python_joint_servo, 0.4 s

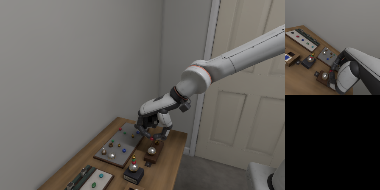R joints 0 -8 131 -8 23 -3, 549 21 97, 1 0 -100, 100 -2 1, 0, tips 25 51 154, 26 80 157, 9 64 89, -14 61 80, -31 59 72. Torso joints 461. Camera 390 516 497, 34 -85 -39, -93 -38 1
arm.servo_j([-0.004, -0.145, 2.288, -0.139, 0.403, -0.051])
arm.gripper.move(0.000)
arm.move_thumb(0.025, 0.051, 0.154)
arm.move_index(0.026, 0.080, 0.157)
arm.move_middle(0.009, 0.064, 0.089)
arm.move_ring(-0.014, 0.061, 0.080)
arm.move_little(-0.031, 0.059, 0.072)
torso.move(0.461)

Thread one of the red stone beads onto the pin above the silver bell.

arm.servo_j([-0.004, -0.141, 2.284, -0.129, 0.410, -0.064])
arm.move_thumb(0.024, 0.056, 0.153)
arm.move_index(0.026, 0.076, 0.155)
arm.move_middle(0.009, 0.063, 0.090)
arm.move_ring(-0.014, 0.062, 0.079)
arm.move_little(-0.030, 0.059, 0.073)
